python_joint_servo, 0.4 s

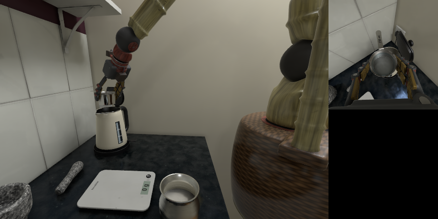R joints -41 7 42 85 117 -21 86, 624 407 289, 63 14 -76, 19 -98 -2, 76. Torso joints 398. Camera -79 620 400, 77 -59 -25, -61 -79 -1
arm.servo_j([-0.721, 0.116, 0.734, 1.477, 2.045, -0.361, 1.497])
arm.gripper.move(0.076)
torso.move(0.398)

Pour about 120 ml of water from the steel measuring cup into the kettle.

arm.servo_j([-0.712, 0.093, 0.891, 1.340, 1.832, -0.360, 1.692])
arm.gripper.move(0.067)
